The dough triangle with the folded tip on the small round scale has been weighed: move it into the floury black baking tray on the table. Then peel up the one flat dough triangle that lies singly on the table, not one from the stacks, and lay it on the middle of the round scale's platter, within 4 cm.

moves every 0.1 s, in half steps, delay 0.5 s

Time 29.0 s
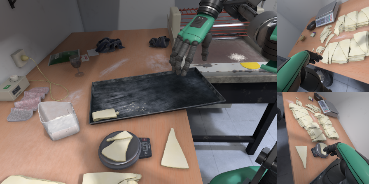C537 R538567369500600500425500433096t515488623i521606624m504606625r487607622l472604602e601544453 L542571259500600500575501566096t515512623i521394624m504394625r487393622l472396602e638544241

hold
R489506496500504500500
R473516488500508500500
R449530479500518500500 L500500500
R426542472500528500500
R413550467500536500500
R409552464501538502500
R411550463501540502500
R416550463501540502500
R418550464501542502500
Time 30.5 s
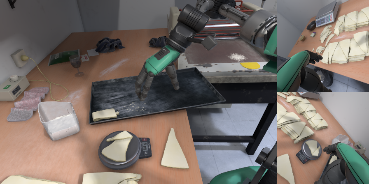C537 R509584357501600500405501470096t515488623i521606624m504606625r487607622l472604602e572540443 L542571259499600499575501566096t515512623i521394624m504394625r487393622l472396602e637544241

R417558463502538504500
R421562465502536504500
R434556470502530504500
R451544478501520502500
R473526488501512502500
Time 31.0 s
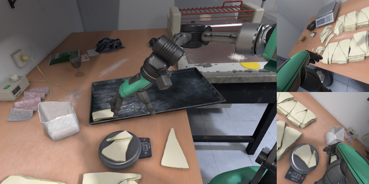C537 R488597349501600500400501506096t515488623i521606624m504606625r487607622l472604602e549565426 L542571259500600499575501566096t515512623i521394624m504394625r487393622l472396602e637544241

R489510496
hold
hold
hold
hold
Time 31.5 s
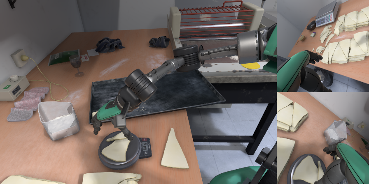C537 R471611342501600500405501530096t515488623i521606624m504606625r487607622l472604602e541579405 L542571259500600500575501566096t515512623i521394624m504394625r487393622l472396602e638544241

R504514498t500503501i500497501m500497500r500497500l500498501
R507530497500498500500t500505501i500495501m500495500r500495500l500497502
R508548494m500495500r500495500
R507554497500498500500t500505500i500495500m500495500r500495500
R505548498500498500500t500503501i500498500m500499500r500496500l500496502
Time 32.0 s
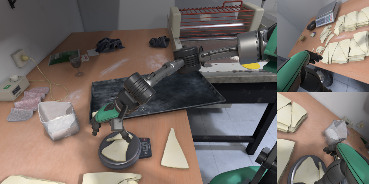C537 R471611341500600500405500532096t515488623i521606624m504606625r487607622l472604602e541580403 L542571259500600500575501566096t515512623i521394624m504394625r487393622l472396602e638544241

R502534499t500512502i500494501m500497500
R502526499t500503500i500499500m500499500
R502522499t500508501i500496501m500497500
R503518501t500507500i500496500r500495500l501496502
Rt500506500m500497500r500494500
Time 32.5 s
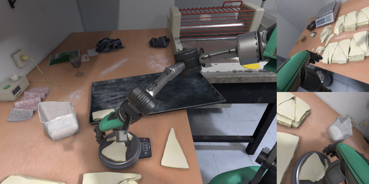C537 R472621340500600500405500531089t515495624i521598625m504600625r488600622l472601604e542583404 L542571259500600500575501566096t515512623i521394624m504394625r487393622l472396602e637544241

Rt500503500i500498500
Rr500497500l500498501
Rt500506501i500497501m500495501l500498501
R501510502t501518501i500491501m500492501
R500504500t502533498i500483501m500489501
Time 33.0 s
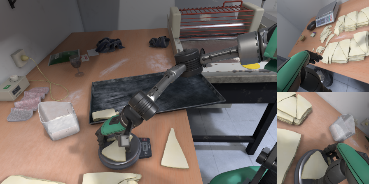C537 R472624340500600499405500530081t515501625i521594626m504600625r488595622l472596607e543584404 L543571259499600500575501566096t515512623i521394624m504394625r487393622l472396602e637544241

R500502500t502539495i500480500m500487500
Rt502534493i500482498m500490499r500497500l500498501
Rt503528489i500476495m500483498r500492500l500492501
Rt503524489i500475494m500480497r500487500l500487501
Ri500481495m500483498r500484500l500485500
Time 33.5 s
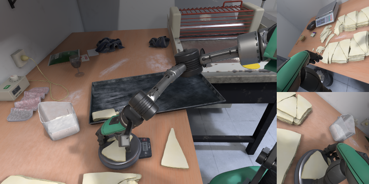C537 R472624340500600499405500530073t515505626i521591626m504595625r488591622l473592608e543584404 L543571259499600500575501566096t515512623i521394624m504394625r487393622l472396602e638544241

Rt501510496i499485496m500488498r500483500l500485500
Rt501508498i499486496m500491499r500485500l500487500
Rt501509497i499486496m501493499r500489500l500491500
Rt501510496i500485495m501494499r500492500l500494500
Rt501511494i500483494m500493498r500493499l500495500
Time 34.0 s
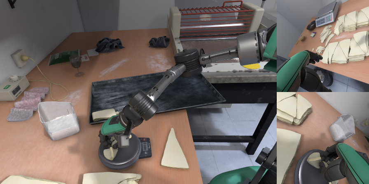C537 R472624340500600500405500530002t518550615i521563623m504570623r488581622l473581609e543584404 L542571259500600500575501566096t515512623i521394624m504394625r487393622l472396602e637544241

Rt501512494m500493499l500496500
Rt501513494i499482494r500495499l500496500
Rt501513493m500494498r500496500
Rt501514492i498481493m500493498r500495500l500497500
Rt501515492i498480492l500497500
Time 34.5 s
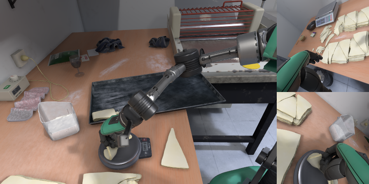C537 R472624340500600500405500530000t518552616i521561624m505561623r488563622l472564609e543584404 L542571259500600500575501566096t515512623i521394624m504394625r487393622l472396602e637544241

Rr500496499
Rt501516491i497480492m501493498r500496499l500498500
R504506498t502515492r500496499l500498500
hold
Rt505514492i499482492m500494498r500497500l500498500
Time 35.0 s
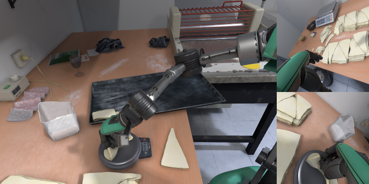C537 R472624340500600500405500530000t518552617i522559625m504557623r487558622l472559610e543584404 L542571259500600500575501566096t515512623i521394624m504394625r487393622l472396602e637544241

Ri499481492r500497500
Rt504514491i497481492
Rt504513492i495485494m501493498r501496499l500499500
Rt500483508i498505502m501502502r501496499l500497500
Rt501486509m501498502r501493499l501495500
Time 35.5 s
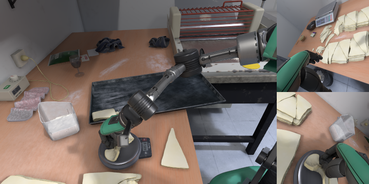C537 R472624340500600500405500530000t514556617i521556625m504555623r487555622l472555610e543584404 L542571259500600500575501566096t515512623i521394624m504394625r487393622l472396602e637544241

Ri501504501m501497501
R500500500500500500500t501488507m501496501r500495499
Rt501489506m501494500
Rt501490505m501493499
Rt502495501i498493498m501495497r500499499l500501500
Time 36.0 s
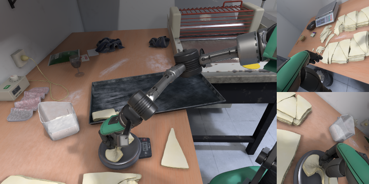C537 R472624340500600500405500530000t513557617i521554625m503554624r487553622l472552610e543584404 L542571259500600500575501566096t515512623i521394624m504394625r487393622l472396602e638544241

Rt503511494i498483494m501489494r500498499l499500500
Rt505523486i497477490m502485492
Ri497478490l500499500
Ri497481491m503488494r501499500
Ri497485493m502494497
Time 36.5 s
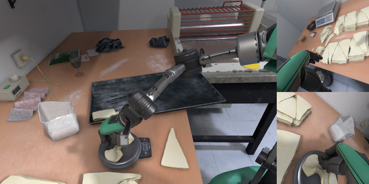C537 R471623340499600500405499530000t514558620i522558626m503553627r487549622l473549610e543584404 L542571259500600500575501566096t515512623i521394624m504394625r487393622l472396602e638544241

Ri498484493m502494497
Rt506517489
Ri498483492
hold
Rm501495498
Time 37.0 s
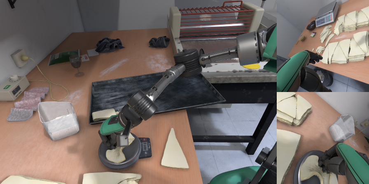C537 R471624340500600500405500530000t513564617i521550623m503544623r487548622l472549610e543584404 L542571259500600500575501566096t515512623i521394624m504394625r487393622l472396602e637544241

hold
hold
Rt507518489i498483492
hold
hold
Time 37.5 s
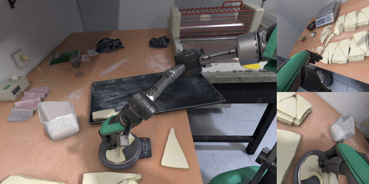C537 R471624340500600500405500530000t514564617i521550624m504543622r488548622l473548610e543584404 L542571259500600500575501566096t515512623i521394624m504394625r487393622l472396602e637544241

Ri497484492
hold
hold
hold
hold
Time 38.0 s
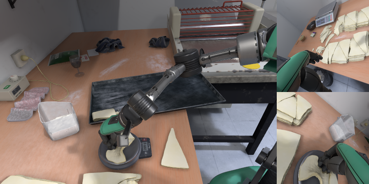C537 R471624340500600500405500530000t513565617i522549624m504543623r488548622l473548610e543584404 L542571259500600500575501566096t515512623i521394624m504394625r487393622l472396602e637544241

hold
hold
hold
hold
hold
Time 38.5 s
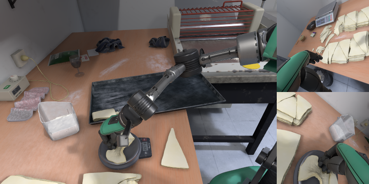C537 R472624340500600500405500530000t512565617i522549624m504543623r488548622l473548610e543584404 L542571259500600500575501566096t515512623i521394624m504394625r487393622l472396602e637544241

hold
hold
hold
hold
hold
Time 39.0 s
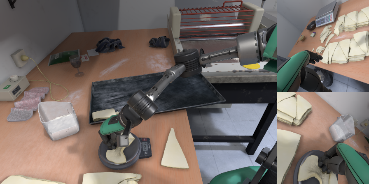C537 R472624340500600500405500530000t512565617i522549624m504543623r488548622l473548610e543584404 L542571259500600500575501566096t515512623i521394624m504394625r487393622l472396602e637544241

hold
hold
hold
hold
hold
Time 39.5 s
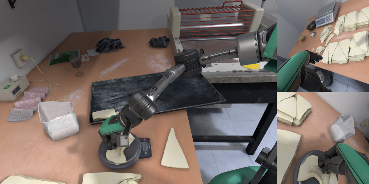C537 R472624340500600500405500530000t512565617i522549624m504543623r488548622l473548610e543584404 L542571259500600500575501566096t515512623i521394624m504394625r487393622l472396602e637544241

hold
hold
hold
hold
hold
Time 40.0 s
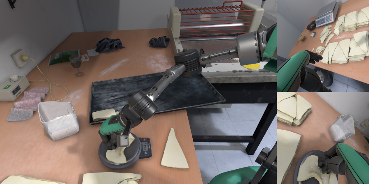C537 R472624340500600500405500530000t512565617i522549624m504543623r488548622l473548610e543584404 L542571259500600500575501566096t515512623i521394624m504394625r487393622l472396602e637544241

hold
hold
hold
hold
hold
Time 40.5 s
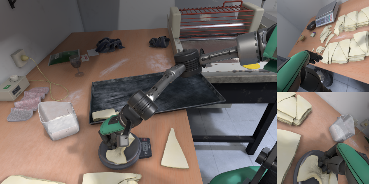C537 R472624340500600500405500530000t512565617i522549624m504543623r488548622l473548610e543584404 L542571259500600500575501566096t515512623i521394624m504394625r487393622l472396602e637544241

hold
hold
hold
R500486500t507515490i498485493l500501500
R502472499500502500500t505498500i499498498m500506501r499508501l497510502
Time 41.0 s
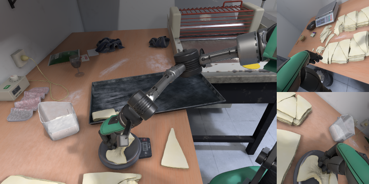C537 R472624340500600500405500530000t512565617i522549624m504543623r488548622l473548610e543584404 L542571259500600500575501566096t515512623i521394624m504394625r487393622l472396602e637544241

R508462499500510500500t501465509i502522503m499528505r498528503l497526503
R516464497500518500500t501446508i502536502m498540504r498537500l500533500
R523472496500520500500t499447510i501530502r500528499l503526498
R524480496500520500500t501460506i498523500m501525501r502513497l502515497
R519490498t502483499i498508499m502509499r502505499l501507498
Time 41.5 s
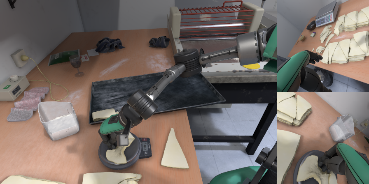C537 R472623340500600500405500530000t512565617i521549624m504543623r488547622l473549609e542584404 L542571259500600500575501566096t515512623i521394624m504394625r487393622l472396602e637544241

hold
Rr500501500
hold
R499502498t500498500i500501500m500502500r500501500l500501500
R497510493499496498500t500495500i500504500m500505500r500504500l501501500
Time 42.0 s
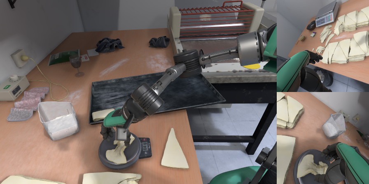C537 R476615340500600500410500544053t514514626i522583626m503583626r487585622l472587610e541583401 L542571259500600500575501566096t515512623i521394624m504394625r487393622l472396602e637544241

R493522490500492500500t500496500m500504500l501502500
R493532490500490500500l500503499
R496538491500492500500
R498532495
R499526498
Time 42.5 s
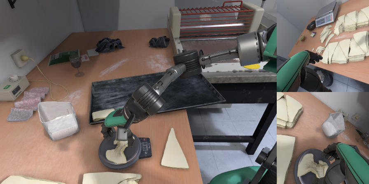C537 R476616339500600500410500544064t515507624i521587626m504587626r488587622l472589609e541583401 L542571259500600500575501566096t515512623i521394624m504394625r487393622l472396602e637544241

R500522500
R501520502
R503518501
hold
hold
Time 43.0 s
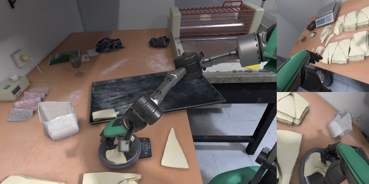C537 R475623337501600500408501539071t515504624i521590625m504590625r487590622l472592608e542586400 L542571259500600500575501566096t515512623i521394624m504394625r487393622l472396602e637544241

hold
R501516502t500504500i500498500m500497501r500498500l500497501
R501514502t500506500i500495500m500495500r500496500l500495501
R500512500r500495500l500495501
Ri500495500r500495500l500498500
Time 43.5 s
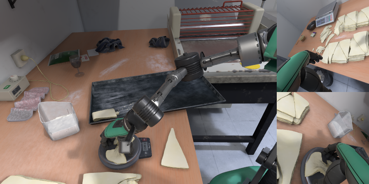C537 R475624337499600499408500539071t515504624i521590625m504590625r487590622l472592608e542586400 L543571259499600500575501566096t515512623i521394624m504394625r487393622l472396602e638544241

Ri500494500m500495500r500495500l500501499
R503512501r500495500
Rt500502500i500494500m500500501r500495500l499503498
Ri500494500r500495500l499503498
Rr500495500l499507498
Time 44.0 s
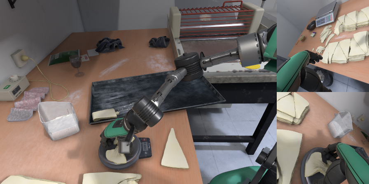C537 R475624337499600500408500539070t515504624i521589625m504589625r488586622l473584611e542586400 L543571259499600500575501566096t515512623i521394624m504394625r487393622l472396602e638544241

Ri500494500r500495500l499508498
Rr500495500
Ri500495500r500494500
Ri500495500r500494500
Rm500501500r500494500
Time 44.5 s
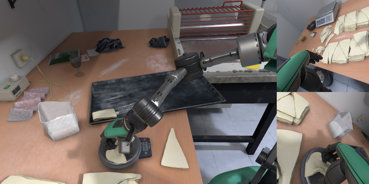C537 R475624337499600500408499539067t515504624i521585625m504588625r488579622l474582611e542586400 L543571259499600500575501566096t515512623i521394624m504394625r487393622l472396602e637544241

Ri500495500r500494500
Rr500494499
Rr500494499
Ri500499500r500494499
Rt500517500i499492500m500496500r500513500
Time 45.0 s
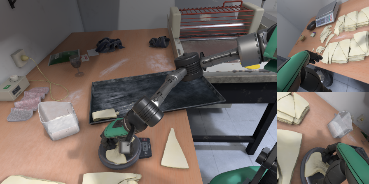C537 R475624337499600500408499539066t515504624i521583625m504588625r488572622l472590609e542586400 L543571259499600500575501566096t515512623i521394624m504394625r487393622l472396602e637544241

Rt501532497i499485499m500492500l500499500
Rt503543492i499478497m500488499r500511500
Rt503540489i500478495m500488498r500499500l500498501
Rt503527490i500479495m500486498r500491500l500497501
R502510499501498497500i500481495m500488498r500489500l500498501
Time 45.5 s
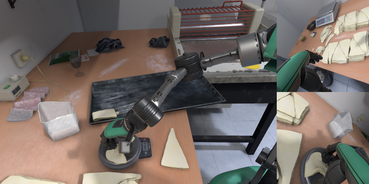C537 R475624337499600500408499539066t515504624i521583625m504588625r488566622l472590609e542586401 L543571259499600500575501566096t515512623i521394624m504394625r487393622l472396602e637544241

Ri499482496m500490499r500490500
Rt501510496i499482495m501492499r500492500l500501500
Rt501511496i499482495m501493499r500493499l500501500
Rt501512495i500482495m500493499r500494499
Rt501513494i500481494m500493498r500494499
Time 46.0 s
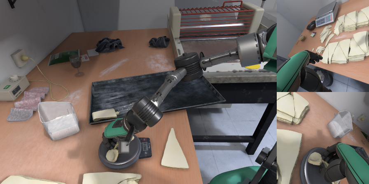C537 R475625338499600500408499539006t517547616i521566623m504570623r488573622l472587610e542587401 L542571259500600500575501566096t515512623i521394624m504394625r487393622l472396602e637544241

Rt502514493i500480493m500492498r500494500l500501500
Rt502515493i499480493
Ri499479493m500492498r500496499
Rt502516492i499479492r500496499
Rt502517491i500478491m500492497r500495499
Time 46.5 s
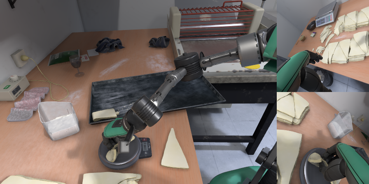C537 R474624338499600500408499539000t517548618i520562624m504564624r487564622l472588610e542586401 L542571259499600500575501566096t515512623i521394624m504394625r487393622l472396602e637544241

Rt502518491
Rm501492497
Ri500477491
Rr500497499
Rt502518490
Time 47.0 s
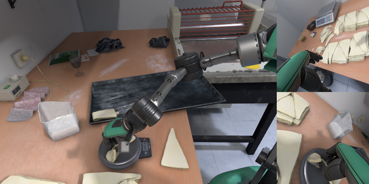C537 R474624337499600500408499538000t517548618i519561625m504561624r487560622l472588610e542586401 L542571259499600500575501566096t515512623i521394624m504394625r487393622l472396602e637544241

Rm500492497r500497499
hold
Rt503519490
Rm501492497r501497500
hold
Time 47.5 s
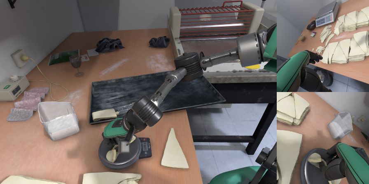C537 R474624337499600500408499538000t516548619i518561626m504560624r487558622l472588610e542586401 L543571259499600500575501566096t515512623i521394624m504394625r487393622l472396602e638544241

Ri502476491
hold
hold
Rt503520489m500492496r500497499
hold
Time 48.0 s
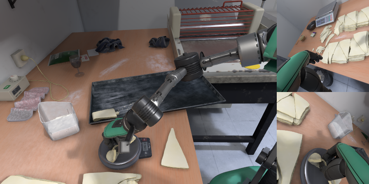C537 R474624337499600500408499538000t516548619i518561626m504560624r487557622l472588610e542586401 L543571259499600500575501566096t515512623i521394624m504394625r487393622l472396602e638544241

hold
hold
Rm501492497
hold
hold
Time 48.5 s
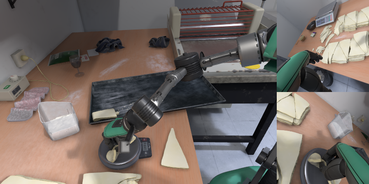C537 R474624337499600500408499538000t516547619i517560626m504560624r488556622l472588610e542586401 L543571259499600500575501566096t515512623i521394624m504394625r487393622l472396602e637544241

hold
Ri503476490
hold
hold
hold
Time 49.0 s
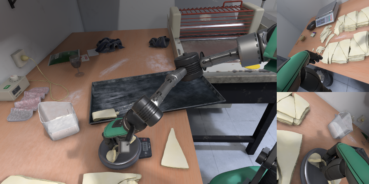C537 R474624337499600500408499538000t516547619i517560626m504559624r487556622l472588610e542586401 L543571259499600500575501566096t515512623i521394624m504394625r487393622l472396602e637544241

hold
hold
hold
hold
hold
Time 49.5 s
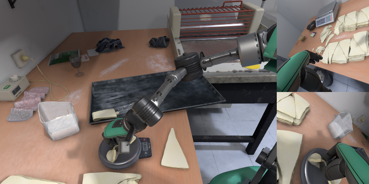C537 R475624337499600500408499538000t515547619i515560626m504559625r487555622l472588610e542586400 L543571259499600500575501566096t515512623i521394624m504394625r487393622l472396602e637544241

hold
hold
hold
hold
hold
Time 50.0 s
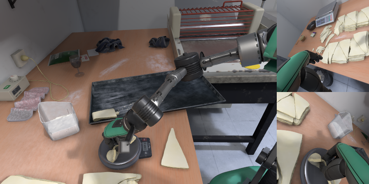C537 R475624337499600500408499538000t515547619i516560626m504559625r488555622l472588610e542586400 L543571259499600500575501566096t515512623i521394624m504394625r487393622l472396602e637544241

hold
hold
R504504500
R504490500
R503470503
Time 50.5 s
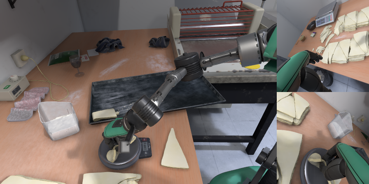C537 R475624337499600500408499538000t515547619i516560626m504559625r488555622l472588610e542586401 L543571259499600500575501566096t515512623i521394624m504394625r487393622l472396602e637544241

R502448505t504521489
R502432510e492474506
R502428514m501491496r500499500e493470508
R501440517
R499458513
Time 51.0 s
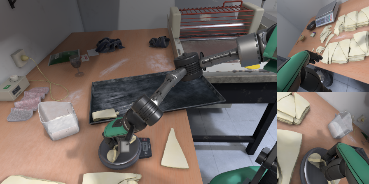C537 R475623337500600500408500538000t515547619i516560626m504559625r488555622l472588610e542586400 L542571259500600500575501566096t515512623i521394624m504394625r487393622l472396602e637544241

R500480509m500491496
hold
hold
Rt504521488
hold
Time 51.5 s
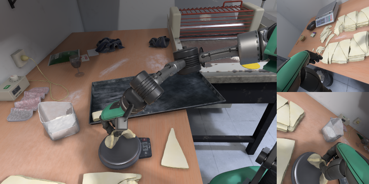C537 R475608340500600500408500538000t515548620i516560626m504560625r488553622l472588610e541581402 L542571259500600500575501566096t515512623i521394624m504394625r487393622l472396602e638544241

hold
hold
hold
hold
R502500519
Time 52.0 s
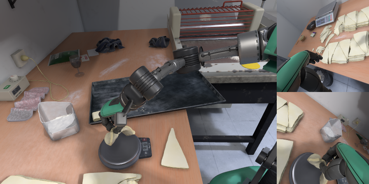C537 R475606341500600500408500538000t515548620i516561626m504559625r488553622l472588610e541580402 L542571259500600500575501566096t515512623i521394624m504394625r487393622l472396602e638544241

R501500541
R501500570
R500502592
R499502606
R499502610
